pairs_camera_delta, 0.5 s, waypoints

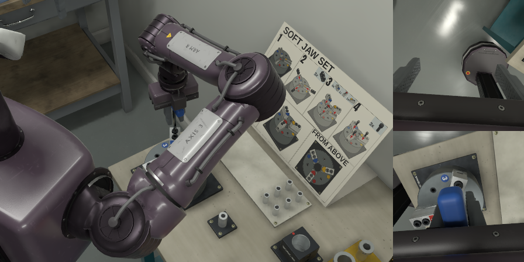R -55 -34 1227, -1 63 77, 93 -29 24, 21. L -387 -317 1230, -1 63 77, 86 40 -32, 110. Base. Camera 1973, 1 -63 -78

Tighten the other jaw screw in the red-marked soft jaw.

R: position x=+0 y=-5 z=-5 rotation rx=+0.4 ry=-10.5 rz=-12.4 grip=-21 | base forward=+0 left=+0 turn_left=+0.0
